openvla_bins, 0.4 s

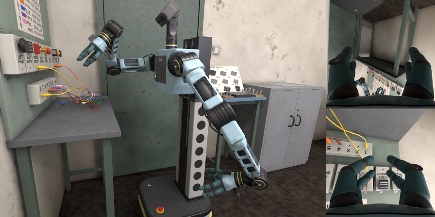R -374 -224 876, -60 77 -21, 56 22 -80, 25, tips 18 -21 131, 19 20 131, -19 21 131, -19 -21 131. L 200 338 857, -83 26 49, -40 33 -86, 112, tips 19 66 131, 19 -66 131, -19 -66 131, -19 66 131. Base. Camera 1101, 2 -97 -24

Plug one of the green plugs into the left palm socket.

120 171 200 144 66 101 57 128 128 128 128 128 128 128 128 128 128 128 128 128 128 128 128 128 128 255 128 128 128 128 128 128 128 128 128 128 128 128 128 128 128
